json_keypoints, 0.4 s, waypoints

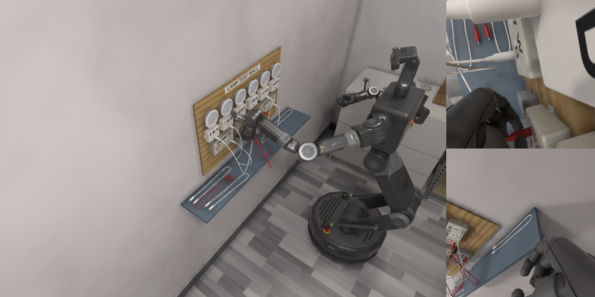R 313 -207 1011, 8 100 -6, 94 -9 -33, 9, tips 18 30 107, 18 64 108, 7 43 74, -10 41 66, -22 39 60. L 606 438 1069, 51 -68 -52, 6 -57 82, 0, tips 17 -36 106, 18 -56 108, 7 -45 63, -10 -43 55, -22 -42 51. Base. Camera -178 1490 2149, 50 -54 -68, -77 -64 -5
{"right": {"points": [303.6, -326.1, 1017.9, 299.5, -205.3, 1015.8, 326.7, -208.0, 1006.4], "thumb": [17.7, 29.9, 106.7], "index": [17.6, 64.2, 107.9], "middle": [6.6, 43.2, 74.3], "ring": [-9.7, 40.5, 65.6], "little": [-21.7, 38.9, 59.5]}, "left": {"points": [544.8, 520.5, 1131.8, 606.8, 432.7, 1077.5, 605.5, 444.2, 1061.2], "thumb": [16.8, -36.2, 105.6], "index": [18.5, -56.4, 108.1], "middle": [6.7, -45.0, 62.7], "ring": [-10.5, -43.3, 55.4], "little": [-21.9, -41.6, 50.6]}, "base": [0.0, 0.0, 0.000]}

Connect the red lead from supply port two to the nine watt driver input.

{"right": {"points": [305.0, -326.6, 1017.6, 300.9, -205.8, 1015.3, 327.7, -208.5, 1005.9], "thumb": [17.8, 30.4, 106.2], "index": [17.1, 65.2, 107.5], "middle": [6.6, 43.2, 73.5], "ring": [-9.7, 40.5, 64.9], "little": [-21.4, 38.9, 59.1]}, "left": {"points": [540.4, 520.6, 1131.7, 602.8, 432.7, 1078.0, 601.6, 444.4, 1061.4], "thumb": [22.1, -54.7, 93.8], "index": [23.2, -38.7, 94.4], "middle": [6.8, -44.3, 62.3], "ring": [-10.0, -43.8, 55.3], "little": [-21.5, -42.2, 50.1]}, "base": [0.1, 0.0, -0.001]}
